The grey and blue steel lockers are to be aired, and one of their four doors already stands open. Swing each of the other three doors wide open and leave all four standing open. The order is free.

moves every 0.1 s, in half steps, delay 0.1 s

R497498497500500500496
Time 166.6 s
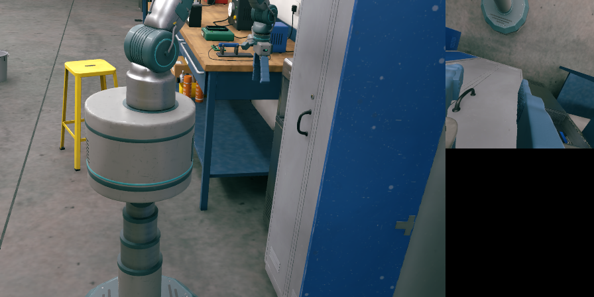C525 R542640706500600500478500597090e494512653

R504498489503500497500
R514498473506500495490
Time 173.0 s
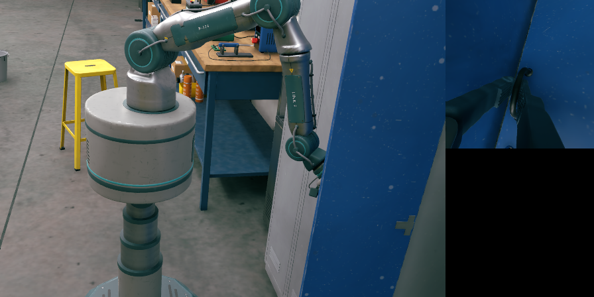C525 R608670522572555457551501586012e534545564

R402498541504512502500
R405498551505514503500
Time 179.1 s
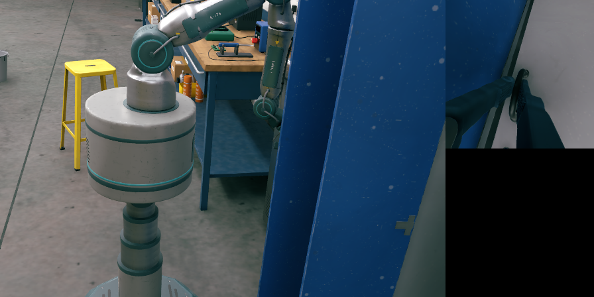C525 R592671601577558474532500595012e538539618

R401498539500518503500
R404498549501516504500
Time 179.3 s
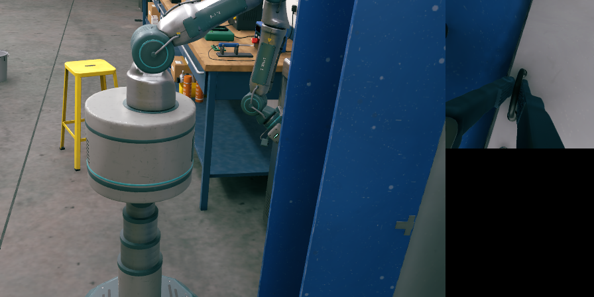C525 R581671604575558470538500593011e536539625

R408498559503516503500
R416498568501516502500
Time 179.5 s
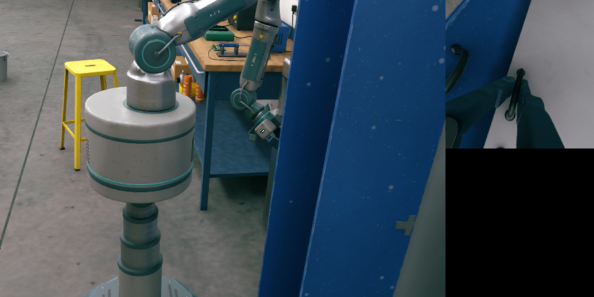C525 R571671609572559465544500590011e533539636

R422498576502514499500
R433498582503514500500
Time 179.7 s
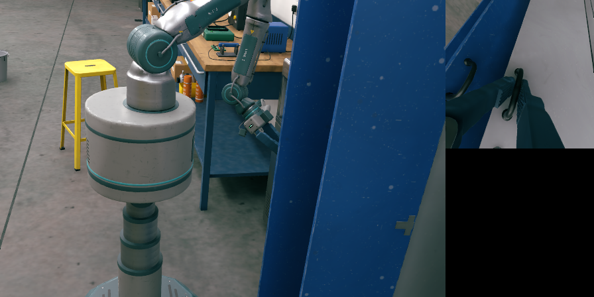C525 R562671615569560460550501587011e527538648

R443498585503514500500
R454498589503512500500
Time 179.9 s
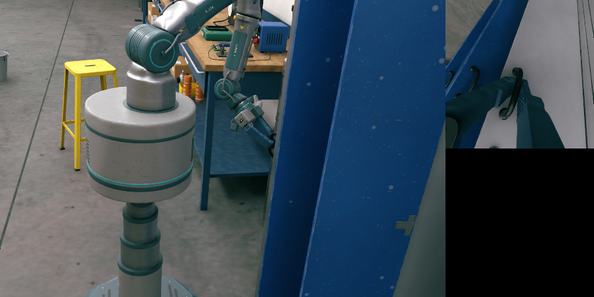C525 R554671624567560456555501584011e519538660

R463498591504512499500
R474498595504512499500
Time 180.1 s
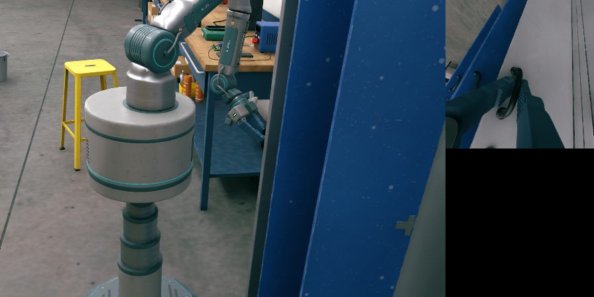C525 R549671633563561452559501580011e510537668

R484498595503512500500
R494498587504510499500
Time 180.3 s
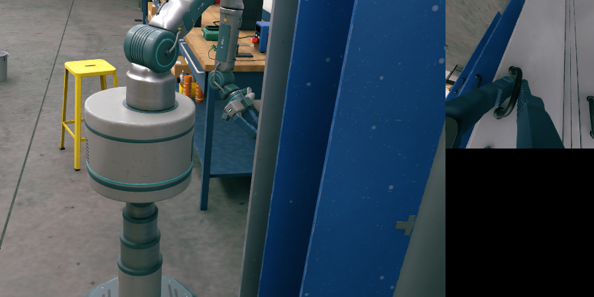C525 R546671643560561449564501577011e504537673

R502498576504508499500
R507498556504506499500
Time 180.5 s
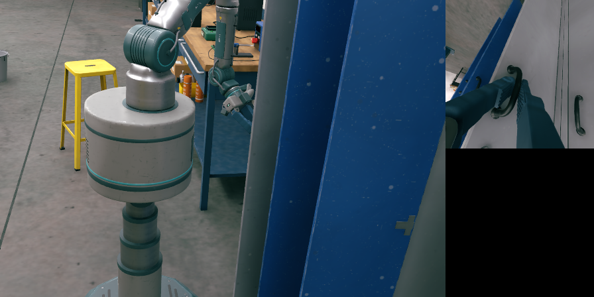C525 R544671652557562446568502573011e499537677

R510498541503502497510
R509498524
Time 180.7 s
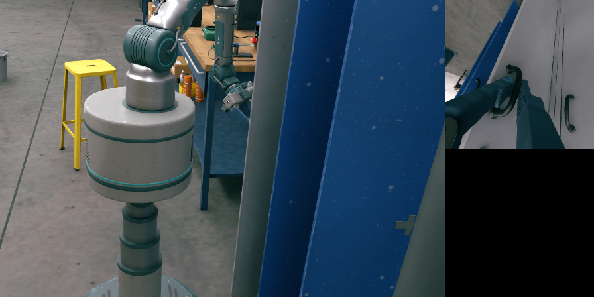C525 R544671658555562444570502571011e497538678

R508498514
hold
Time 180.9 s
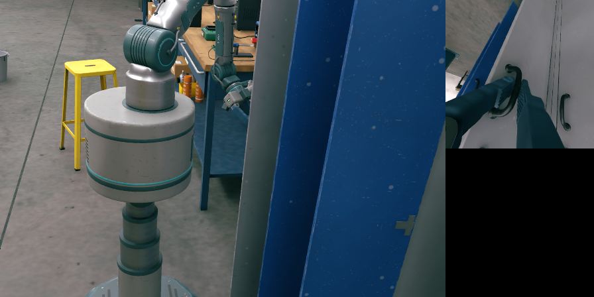C525 R544671661555562444571501571016e497539679

R499498498502500499500
hold
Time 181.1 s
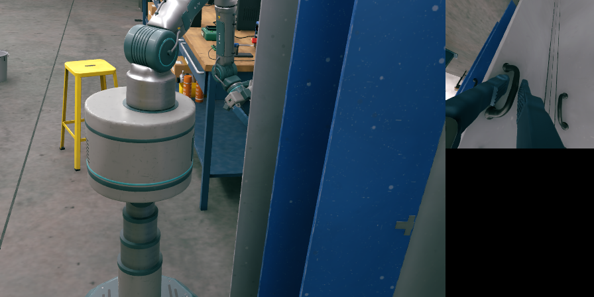C525 R545671662556562445570500571021e497539679

hold
hold
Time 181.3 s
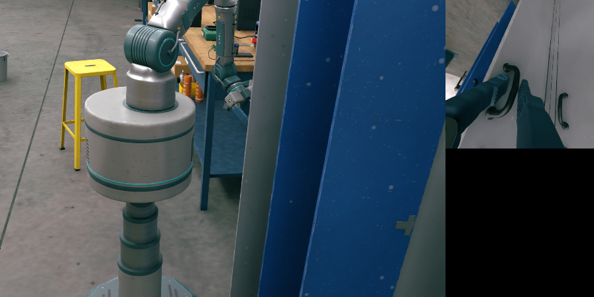C525 R545671662556562445571500571021e497539679

R499496498
hold
hold
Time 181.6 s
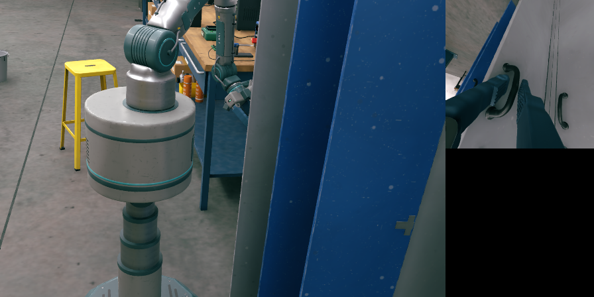C525 R545671662556562445570500571021e497539679

hold
R499498498
R497498500500500500505
R489498514
R478496533500500500510
